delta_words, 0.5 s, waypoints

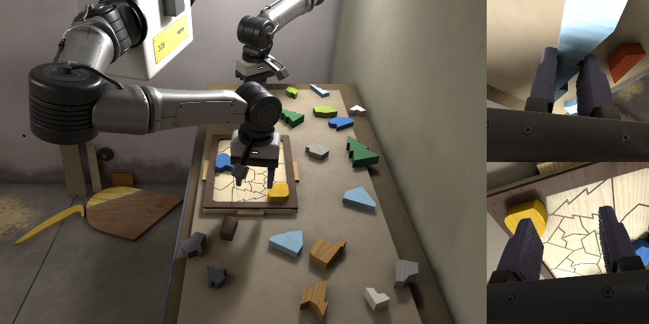R 23 564 680, 0 100 0, -99 0 12, 54. L 31 558 1045, 0 100 1, -86 1 -51, 22. Base. Camera 653, 0 61 79, 100 0 0

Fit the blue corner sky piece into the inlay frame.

R right 72 down 9 near 141 cw 6 L down 5 near 121 ccw 47 close 6
